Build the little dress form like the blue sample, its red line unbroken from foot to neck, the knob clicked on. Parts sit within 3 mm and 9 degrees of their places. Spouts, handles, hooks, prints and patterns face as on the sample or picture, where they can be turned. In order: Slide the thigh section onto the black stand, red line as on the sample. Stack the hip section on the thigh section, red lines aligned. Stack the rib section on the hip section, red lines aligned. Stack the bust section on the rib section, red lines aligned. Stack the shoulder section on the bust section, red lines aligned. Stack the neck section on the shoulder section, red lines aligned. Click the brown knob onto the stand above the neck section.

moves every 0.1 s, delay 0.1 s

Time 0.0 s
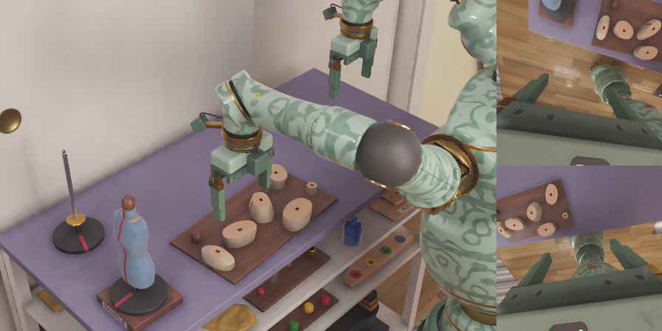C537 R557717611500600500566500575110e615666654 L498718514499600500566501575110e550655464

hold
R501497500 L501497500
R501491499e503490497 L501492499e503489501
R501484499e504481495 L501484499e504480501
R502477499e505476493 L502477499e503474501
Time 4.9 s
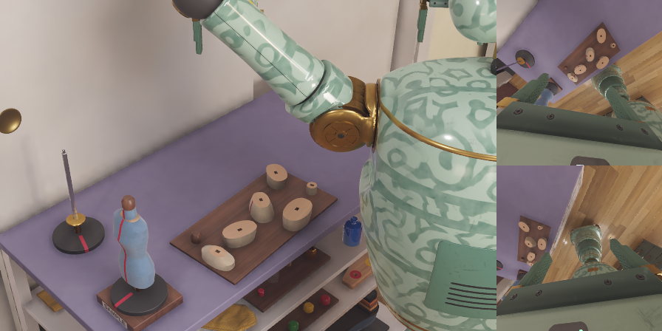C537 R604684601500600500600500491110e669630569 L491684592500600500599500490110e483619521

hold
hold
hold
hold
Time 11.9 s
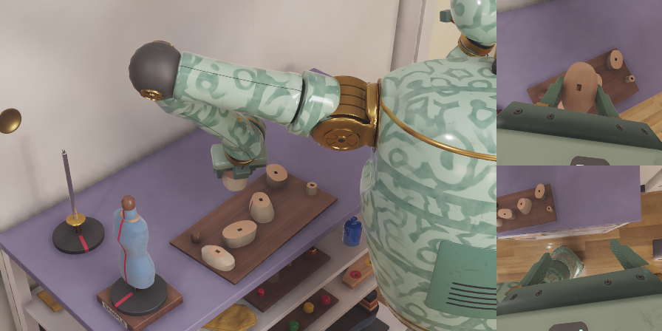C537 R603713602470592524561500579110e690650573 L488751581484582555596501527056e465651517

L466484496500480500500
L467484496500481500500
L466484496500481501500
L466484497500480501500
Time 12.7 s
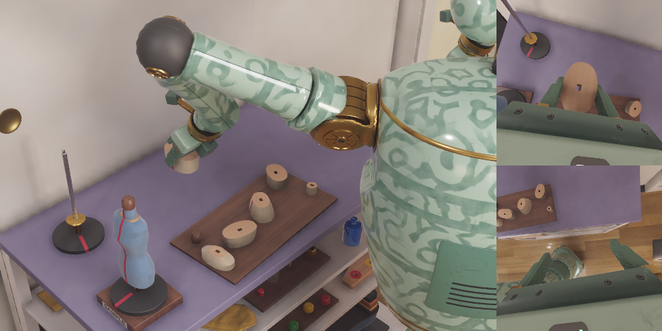C537 R603713602470592524561500579110e690650573 L458736577455582536563500578056e470638512

L466483496500480501500
L466484496500480500500
L466484496500480500500
L467484495499481501500
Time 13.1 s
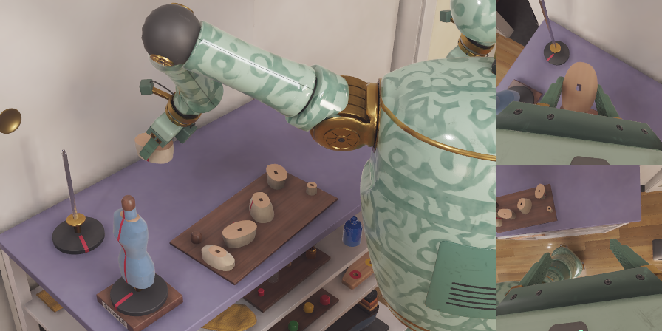C537 R603713602470592524561500579110e690650573 L446730576448582523540500591056e472633513

L467483495499481501500
L467483496500480500500
L467484496500480500500
L467486495500480501500
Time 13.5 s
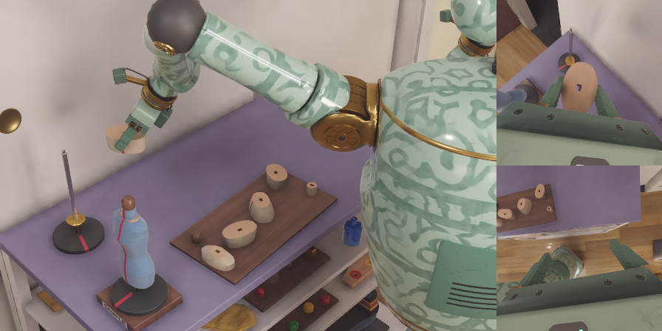C537 R603713602470592524561500579110e690650573 L432723574443582507513500599056e473630517

L467487495500480501500
L468490495500480501500
L468492495500480501500
L467496495500481501500
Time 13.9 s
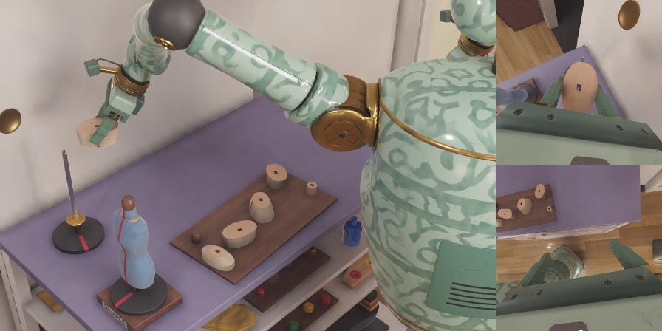C537 R603713602470592524561500579110e690650573 L418719572443582490483500599056e472633523

L467498496500481501500
L470501496500482501500
L474503496500484501500
L482506497500489501500
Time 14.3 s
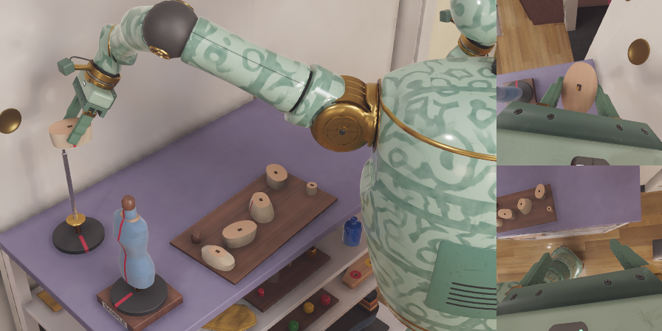C537 R603713602470592524561500579110e690650573 L404720570449582475456500590056e469642529

L490508498500494501500
L496506499
L499502499500499500500
hold
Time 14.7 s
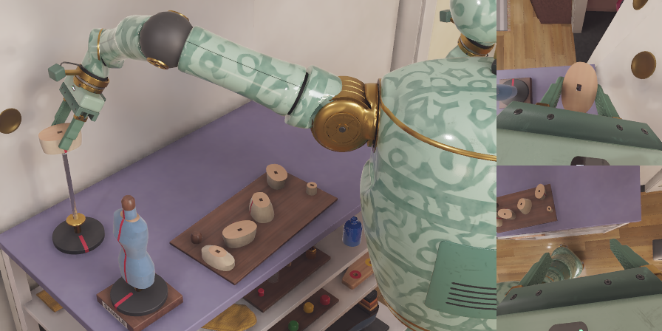C537 R603713602470592524561500579110e690650573 L403722569449582473452500588056e468646531

hold
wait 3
L501498499
hold
hold
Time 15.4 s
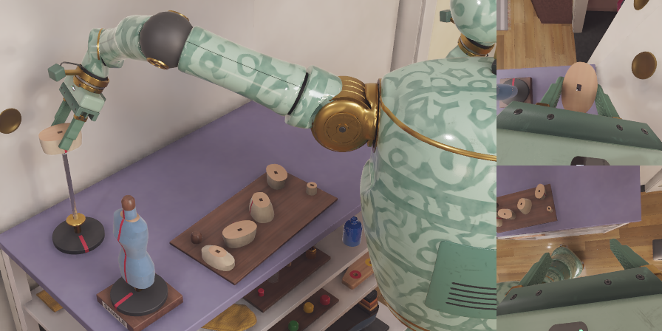C537 R603713602470592524561500579110e690650573 L403722569449582473452500588056e468646531

hold
L500503502501501500490
L499506504
L499507503
L500507501
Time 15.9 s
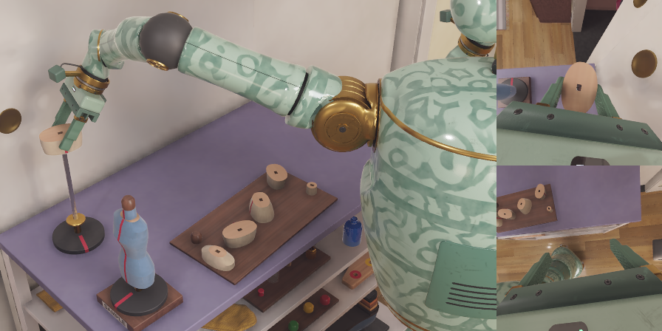C537 R603713602470592524561500579110e690650573 L403724570449582474453499588055e467648531

L501508500
L501507499
L500507499
L500506500
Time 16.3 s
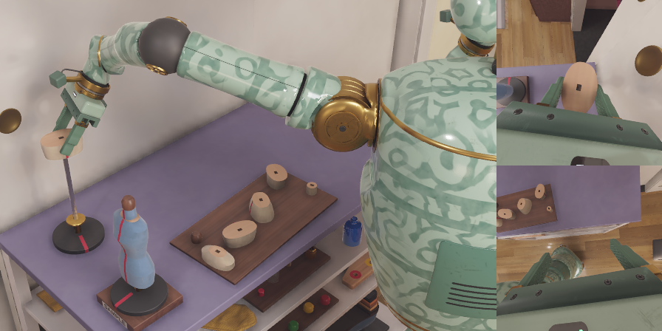C537 R603713602470592524561500579110e690650573 L403727570449582474453499588055e467650531

hold
hold
L501500499
hold
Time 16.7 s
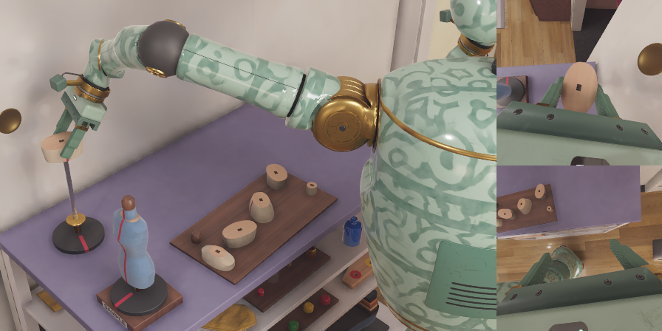C537 R603713602470592524561500579110e690650573 L403728571449582474453499588055e466650532

L500500500
L500505500
L500512499
L500522499
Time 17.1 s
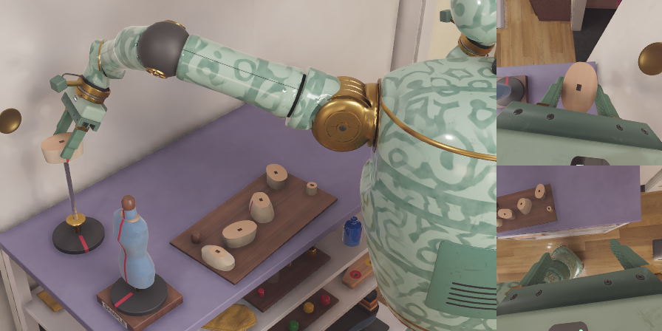C537 R603713602470592524561500579110e690650573 L403730571449582474453499588055e466652532

L500531499
L500537499
L500538499
L500538500
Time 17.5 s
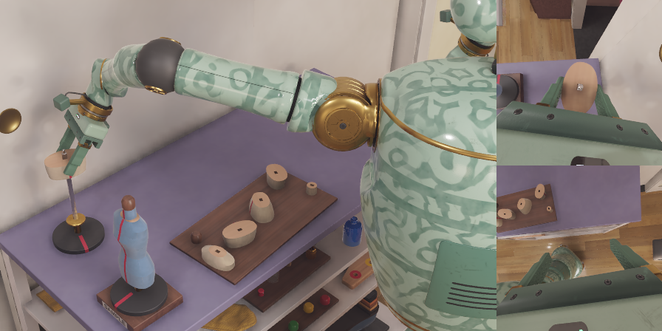C537 R603713602470592524561500579110e690650573 L402744570449582473453500588055e464665532

L500538500
L499539499
L499538499
L500536500
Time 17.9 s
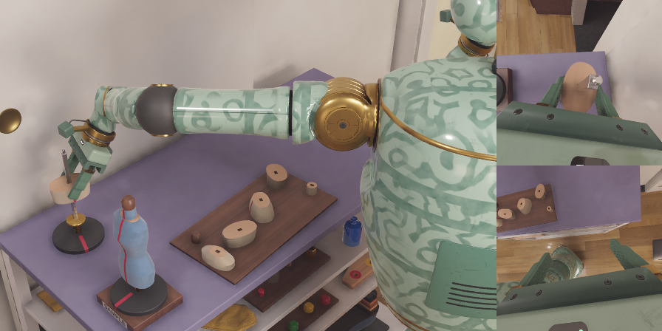C537 R603713602470592524561500579110e690650573 L402762570450582473453500588055e464687528

L500532501
L501523501
L501513501
L501505500
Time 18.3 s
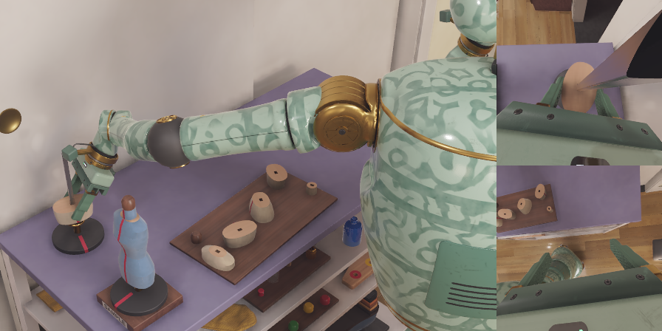C537 R603713602470592524561500579110e690650573 L402772570449582473452500588055e468698530

L501502500
hold
hold
L501499501500500500517
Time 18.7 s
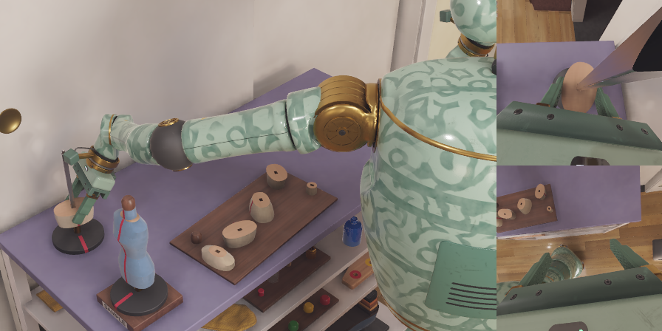C537 R603713602470592524561500579110e690650573 L402773570449582473453500588055e468698530

hold
hold
hold
hold
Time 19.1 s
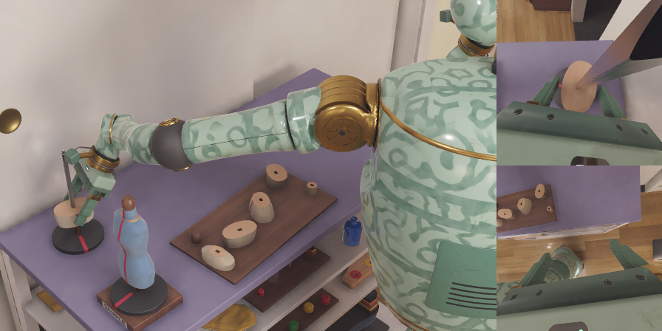C537 R603713602470592524561500579110e690650573 L402773570449582473453500588072e468699531

hold
hold
L500493499
L500485499500501500500
L505474499501503500500
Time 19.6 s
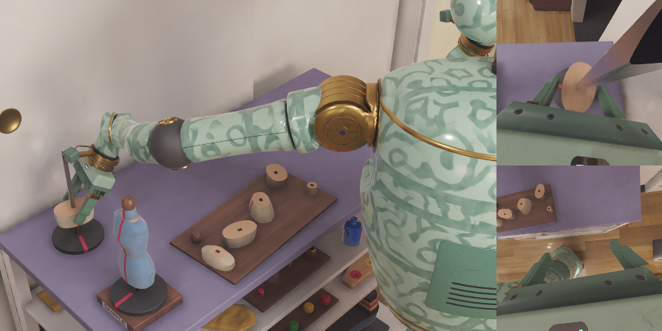C537 R603713602470592524561500579110e690650573 L402770570449582473453499588072e467696529

L512468501501507500500
L525477506500512500500
Re500501500 L536491507499516499500e501434521
L540499506499518498500
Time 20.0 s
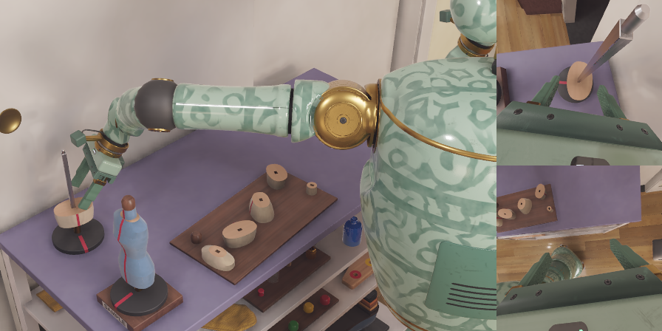C537 R603713602470592524561499579110e690650573 L411761573444581483469499595072e463670532

L540501505499519498500
L541503505499520499500
L542503507500520499500
L541502509500520499500
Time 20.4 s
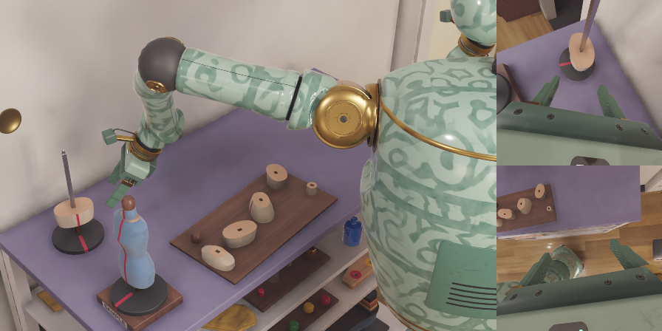C537 R603713602470592524561500579110e690650573 L428762576442581498497500600072e465659535

L541502509500520499500
L541502508500520499500
L541502508500520500503
L540502508500520500500
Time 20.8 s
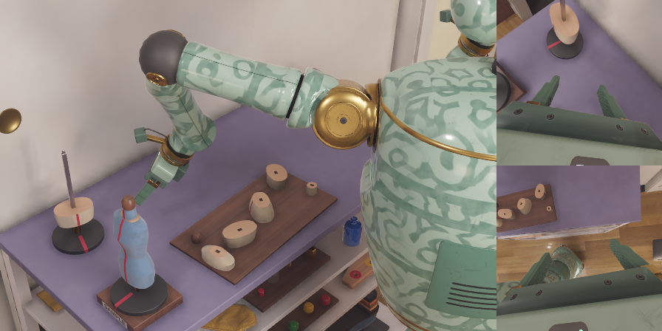C537 R603713602470592524561500579110e690650573 L446763580444581515526500596075e466657535

L540502508500520499500
L541502509500520499500
L541502509500520500500e498510499
L541502509501520500500e498512499
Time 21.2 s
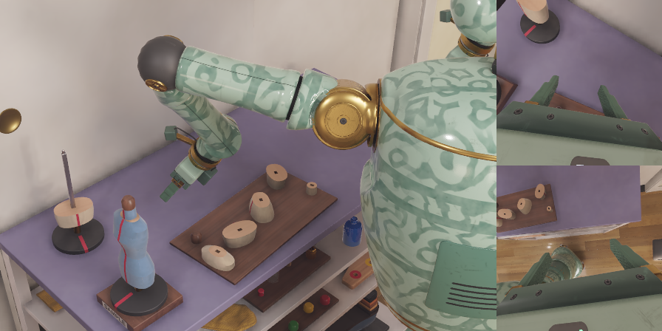C537 R603713602470592524561500579110e690650573 L465764584452581532556501583075e465660534

L541503508501520500500e498515499
L541502508500520500500e497517496
L541502508500520499500
L541502508500521499500
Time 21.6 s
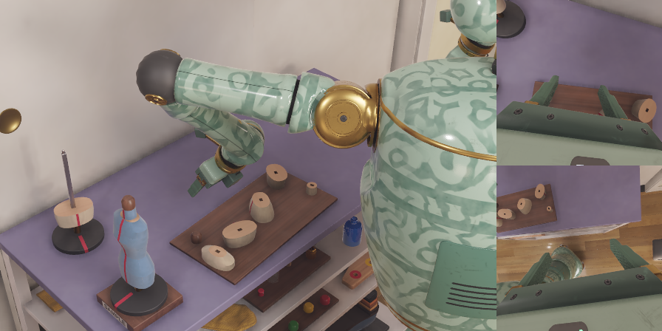C537 R603713602470592524561500579110e690650573 L480765588461582543575501566075e464667533

L541502508501521500500
L542503508501520500500
L541504509501520500500
L539508508500519499500
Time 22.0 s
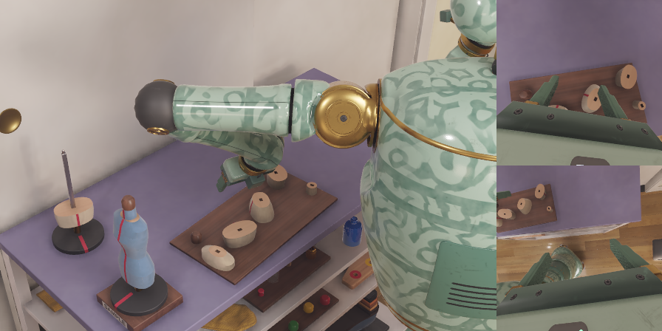C537 R603713602470592524561500579110e690650573 L499767592477581554593501537075e463681526

L534514506500516499500
L522517504501511500500
L511515502
L503509500500502500500
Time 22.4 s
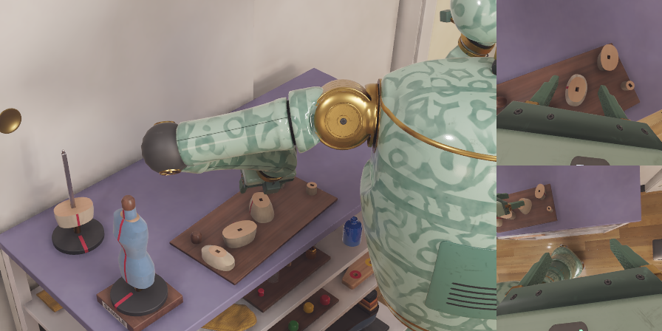C537 R603713602470592524561500579110e690650573 L507773593484581556597501525075e466696521

hold
hold
hold
hold
L500506500
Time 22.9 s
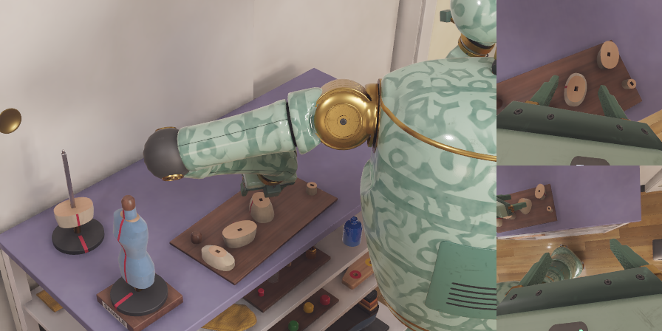C537 R603713602470592524561500579110e690650573 L507774593485581556597501524075e466697521

L500512500500499500500
L500520500
L500525500
L500522500
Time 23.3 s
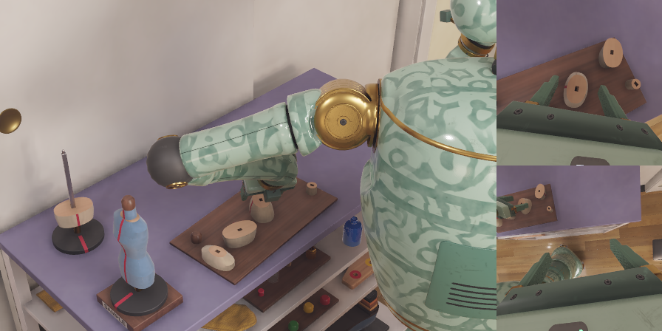C537 R603713602470592524561500579110e690650573 L507780594484581556597501525075e469704519

L501516500
L501508499
hold
hold
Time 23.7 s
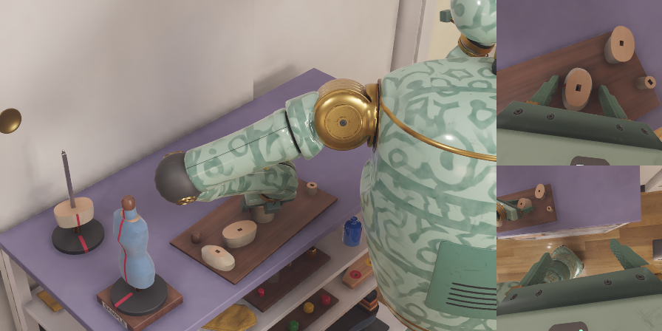C537 R603713602470592524561500579110e690650573 L507786594484581556597501525075e470708518

L500500500500500500460
L500500500500500500460
L500500500500500500460
L500499499500500500490
